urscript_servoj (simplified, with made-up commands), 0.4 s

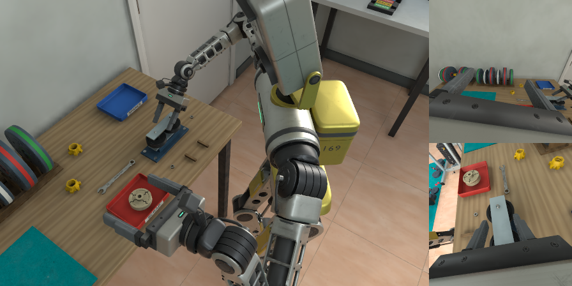R joints 23 78 -48 116 -87 31 -33, 414 -244 103, 43 58 -69, 80 -60 0, 54. L joints 24 51 38 130 -91 76 -11, 393 306 500, 84 -53 -7, -53 -81 -24, 110. Torso joints 445. Base. Camera 257 646 1069, -2 -63 -77, -100 4 0
right: servoj([0.4024, 1.3673, -0.8337, 2.0264, -1.5119, 0.5459, -0.5806])
right: rq_move(129)
left: servoj([0.4112, 0.8833, 0.6565, 2.2773, -1.5797, 1.3178, -0.2002])
left: rq_move(0)
set_torso([0.445])
set_base([0.000, 0.000, 0.0000])

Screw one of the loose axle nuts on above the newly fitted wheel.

right: servoj([0.4756, 1.4828, -0.7955, 2.1156, -1.5497, 0.7752, -0.5300])
right: rq_move(152)
left: servoj([0.4118, 0.8838, 0.6556, 2.2772, -1.5799, 1.3175, -0.1998])
